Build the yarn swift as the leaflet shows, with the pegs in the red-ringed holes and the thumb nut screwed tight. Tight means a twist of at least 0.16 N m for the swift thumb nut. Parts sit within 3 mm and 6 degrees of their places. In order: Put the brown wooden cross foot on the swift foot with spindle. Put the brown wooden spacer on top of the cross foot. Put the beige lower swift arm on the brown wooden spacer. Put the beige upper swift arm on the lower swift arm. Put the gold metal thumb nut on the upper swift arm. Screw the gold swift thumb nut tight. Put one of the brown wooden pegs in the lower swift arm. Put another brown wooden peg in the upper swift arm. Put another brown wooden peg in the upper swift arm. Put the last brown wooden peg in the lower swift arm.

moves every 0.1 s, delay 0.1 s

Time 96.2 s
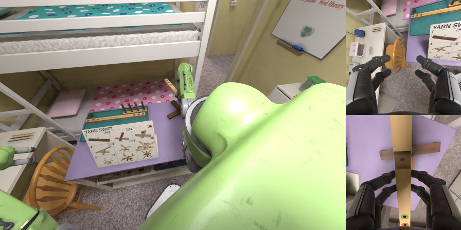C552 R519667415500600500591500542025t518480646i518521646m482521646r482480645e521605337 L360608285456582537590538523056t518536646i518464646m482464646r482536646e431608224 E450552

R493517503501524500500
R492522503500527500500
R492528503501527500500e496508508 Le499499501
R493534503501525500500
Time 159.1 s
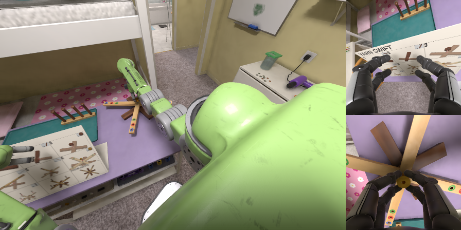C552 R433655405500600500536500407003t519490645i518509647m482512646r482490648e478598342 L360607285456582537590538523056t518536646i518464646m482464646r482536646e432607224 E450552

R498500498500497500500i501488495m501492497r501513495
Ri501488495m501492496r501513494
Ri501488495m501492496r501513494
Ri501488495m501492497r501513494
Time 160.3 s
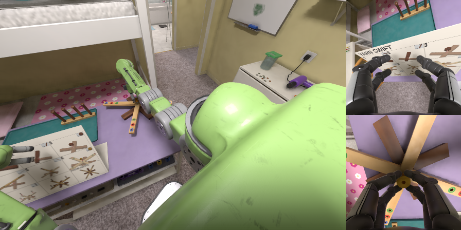C552 R433655405500600500539500408003t518490645i518509647m482512646r482490647e477597342 L360607285456582537590538523056t518536646i518464646m482464646r482536646e432607224 E450552

Ri502488495m502491496r502512495
Ri502488495m502492497r502512495
Ri502488495m501492497r502512495
Ri501488495m501492497r501512495
R502500497i501488495m501491497r501512495
R503503496501499500500i501488495m501491496r501512495
R503505496i501488495m501491496r501512495
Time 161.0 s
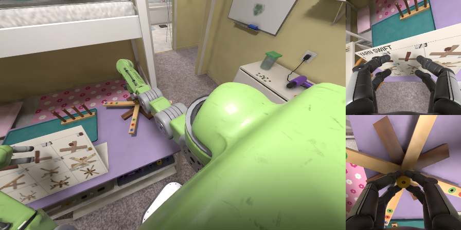C552 R433656405500600500539500408003t518490645i518509647m482512646r482490647e478599341 L360607285456582537590538523056t518536646i518464646m482464646r482536646e432607224 E450552

R501505497i501488495m501491496r501512495
R500505498i501488495m501492497r501512495
R501505498i501488495m501492497r501512495
Ri501488495m501491497r501512495
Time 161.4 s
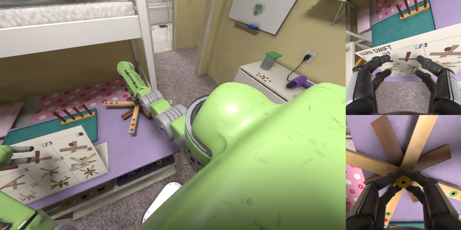C552 R433659405500600500540500408003t518490645i518509647m482512646r482490647e478600341 L360607285456582537590538523056t518536646i518464646m482464646r482536646e432607224 E450552

R501500498i501488495m501491497r501512495
Ri501488495m501491497r501512495
Ri501488495m501492497r501512495
R501500498500502500500i501488495m501492497r501512495
R501500498500513500500i501488495m501492497r501512495
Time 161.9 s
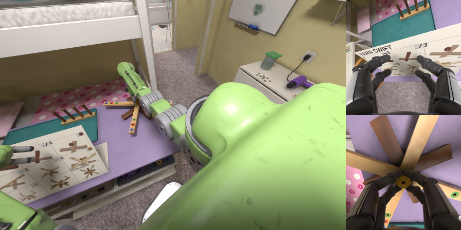C552 R433659405500600500540500408003t518490646i518509647m482512646r482490647e478600341 L360607285456582537590538523056t518536646i518464646m482464646r482536646e432607224 E450552

R501500498500526500500i501488495m501492497r501512495
R501500498500540500500i501489495m501492497r501512495
R501500498500551500500i501489495m501492497r501512495
R501500498500556500500i501489495m501492497r501512495
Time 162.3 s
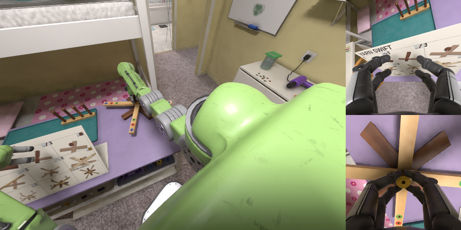C552 R433659405500600500496500400003t518490646i518509647m482512646r482490647e478599341 L360607285456582537590538523056t518536646i518464646m482464646r482536646e432607224 E450552

R501500499500556500500i501489495m501492496r501512495
R501500499500556500500i501489495m501492496r501512495
R501500499500557500500i501489495m501491497r501512495e499495500
R501500499500557500500i501489495m501491497r501512495
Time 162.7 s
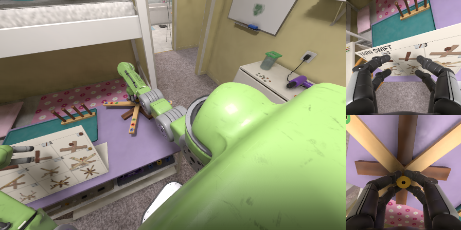C552 R433659405500600500424500435003t518490646i518509647m482512646r482490647e478597341 L360607285456582537590538523056t518536646i518464646m482464646r482536646e432607225 E450552

R501500499500556500500i501489495m501491497r501512495
R501500499500556500500i501489495m501491497r501512495e499494500
R501500499500556500500i501489495m501491497r501512495
R501499499500556500500i501489496m501491497r501512495e499494501
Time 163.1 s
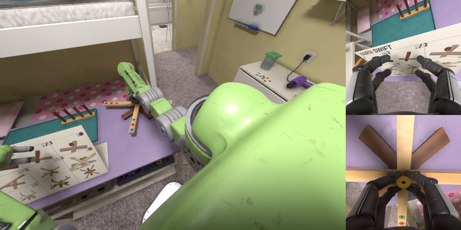C552 R433660405500600500401500512003t518490646i518509647m482512646r482490647e478595341 L360607285456582537590538523056t518536646i518464646m482464646r482536646e432607225 E450552

R501500499500557500500i501489496m501492497r501512495
R501500499500556500500i501489495m501491496r501512495
R501500499500556500500i501489495m501492497r501512495
R501500499500556500500i501489495m501492497r501512495e500494500
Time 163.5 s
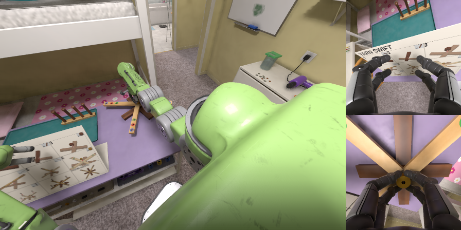C552 R433660405500600499442501581003t518490646i518509647m482512646r482490647e477592342 L360607285456582537590538523056t518536646i518464646m482464646r482536646e432607225 E450552

R502500499500556500500
R502500499500556500500e500500499
R502500499501556500500
R502500499501556500500e500503499 Le499499501
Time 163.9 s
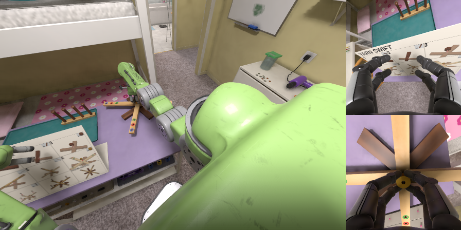C552 R433659405500600499520501598003t518490646i518509647m482512646r482490647e478590342 L360607285456582537590538523056t518536646i518464646m482464646r482536646e432606225 E450552

R502500498500556500500e500501499
R502500498500557500500e500499500
R501500499500555500500e499502500 Le499498500
R501500498500546500500
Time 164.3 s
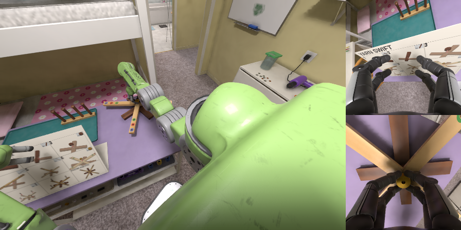C552 R433659405500600500586500551003t518490646i518509647m482512646r482490647e478591341 L360607285456582537590538523056t518536646i518464646m482464646r482536646e432606224 E450552

R502499498500534500500
R501500498500519500500
hold
Ri501489496m501492497r501512495
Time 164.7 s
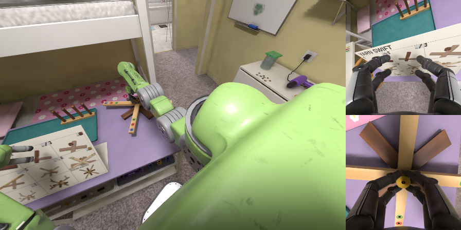C552 R433659405500600500599500512003t518490646i518509647m482512646r482490647e478590341 L360606285456582537590538523056t518536646i518464646m482464646r482536646e432605224 E450552

hold
R502500498500500500500t500504498i501492497m501494498r501509496
R502499498t500501499i500497499m500498499r500503499
Rt500499500i500501500m500501500r500499500
Rt500499500
